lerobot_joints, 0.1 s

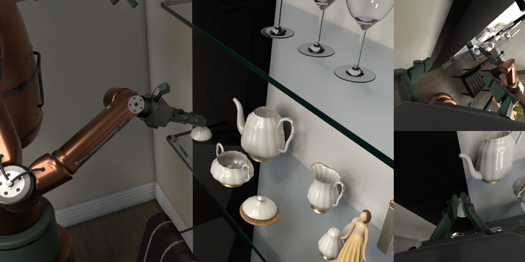R joints -2 53 11 118 -142 53 22, 589 -430 72, 89 -3 -45, -3 -100 0, 11. L joints 64 58 -30 103 -82 72 18, 546 58 305, 32 -68 -66, -67 -65 35, 138. Torso joints 596. Camera 62 -1468 777, 38 75 -54, 89 -45 0
{"right_j1.pos": -1.5, "right_j2.pos": 53.3, "right_j3.pos": 10.7, "right_j4.pos": 118.1, "right_j5.pos": -142.2, "right_j6.pos": 53.0, "right_j7.pos": 22.3, "right_grip.pos": 8, "left_j1.pos": 64.3, "left_j2.pos": 58.2, "left_j3.pos": -30.4, "left_j4.pos": 103.4, "left_j5.pos": -82.3, "left_j6.pos": 71.8, "left_j7.pos": 18.1, "left_grip.pos": 100, "t1.pos": 595.6}

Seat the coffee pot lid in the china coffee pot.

{"right_j1.pos": 1.2, "right_j2.pos": 56.9, "right_j3.pos": 12.8, "right_j4.pos": 118.6, "right_j5.pos": -138.2, "right_j6.pos": 56.8, "right_j7.pos": 23.1, "right_grip.pos": 0, "left_j1.pos": 64.2, "left_j2.pos": 58.2, "left_j3.pos": -30.4, "left_j4.pos": 103.4, "left_j5.pos": -82.3, "left_j6.pos": 71.8, "left_j7.pos": 18.1, "left_grip.pos": 100, "t1.pos": 596.5}
